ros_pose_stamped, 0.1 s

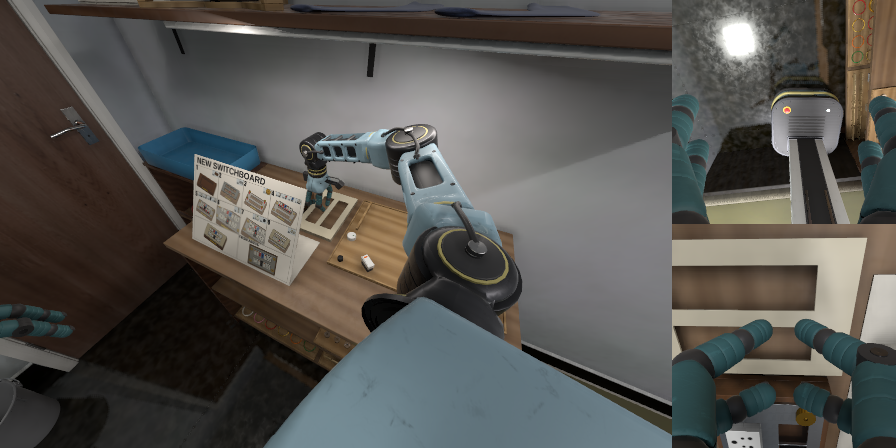R 499 -532 97, 0 -5 -100, -16 99 -5, 14, tips 18 -15 131, 19 15 131, -19 14 109, -19 -13 109. L 521 141 272, 0 0 -100, 0 -100 0, 112, tips 19 66 131, 19 -66 131, -19 -66 131, -19 66 131. Base. Head -54 46. Camera 99 -67 624, 40 -57 -72, -81 -58 0
right_pose: {position: {x: 0.4991, y: -0.5316, z: 0.0971}, orientation: {x: -0.080, y: 0.997, z: -0.023, w: 0.000}}
right_gripper: {position: 0.0142}
right_thumb: {thumb_x: 0.0185, thumb_y: -0.0153, thumb_z: 0.1314}
right_index: {index_x: 0.0186, index_y: 0.0151, index_z: 0.1311}
right_middle: {middle_x: -0.0186, middle_y: 0.0140, middle_z: 0.1087}
right_ring: {ring_x: -0.0186, ring_y: -0.0133, ring_z: 0.1090}
left_pose: {position: {x: 0.5211, y: 0.1414, z: 0.2721}, orientation: {x: -1.000, y: 0.000, z: 0.000, w: 0.001}}
left_gripper: {position: 0.1117}
left_thumb: {thumb_x: 0.0186, thumb_y: 0.0661, thumb_z: 0.1310}
left_index: {index_x: 0.0186, index_y: -0.0661, index_z: 0.1310}
left_middle: {middle_x: -0.0186, middle_y: -0.0661, middle_z: 0.1310}
left_ring: {ring_x: -0.0186, ring_y: 0.0661, ring_z: 0.1310}
base: {forward: 0.0000, left: 0.0000, turn_left: 0.000}
head: {pan: -0.949, tilt: 0.799}

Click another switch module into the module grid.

right_pose: {position: {x: 0.4992, y: -0.5324, z: 0.0967}, orientation: {x: -0.080, y: 0.997, z: -0.024, w: -0.001}}
right_thumb: {thumb_x: 0.0185, thumb_y: -0.0152, thumb_z: 0.1314}
right_index: {index_x: 0.0186, index_y: 0.0156, index_z: 0.1317}
right_middle: {middle_x: -0.0186, middle_y: 0.0140, middle_z: 0.1086}
left_pose: {position: {x: 0.5228, y: 0.1416, z: 0.2708}, orientation: {x: -1.000, y: 0.000, z: 0.001, w: 0.001}}
base: {forward: 0.0002, left: 0.0000, turn_left: 0.000}
head: {pan: -0.946, tilt: 0.799}
